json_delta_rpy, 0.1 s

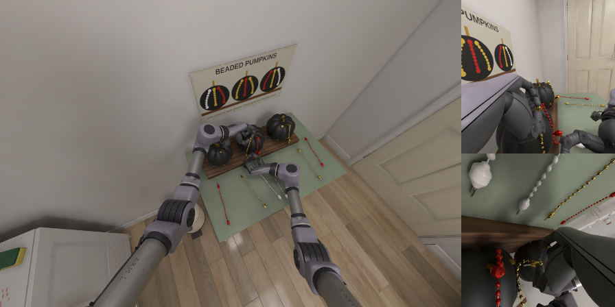R 600 -77 919, 78 62 12, -45 67 -59, 0, tips 13 36 108, 22 55 109, 5 45 63, -12 44 55, -28 41 50. L 648 -95 998, -10 -64 -76, -74 56 -37, 1, tips 15 -35 108, 22 -57 109, 5 -46 62, -12 -43 56, -28 -40 51. Base. Head 0 60. Camera 227 0 1592, 50 0 -87, 0 -100 0

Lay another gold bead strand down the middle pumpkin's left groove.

{"right": {"position": {"x": 2.1, "y": 0.6, "z": -0.8}, "rotation": {"roll": 1.5, "pitch": -0.3, "yaw": -0.9}, "index": {"index_x": 0.0, "index_y": -0.4, "index_z": -0.9}}, "left": {"position": {"x": 1.4, "y": -0.1, "z": -1.2}, "rotation": {"roll": -0.6, "pitch": 0.2, "yaw": 1.0}, "grip": 0.00, "index": {"index_x": -1.0, "index_y": 0.5, "index_z": -0.5}}}
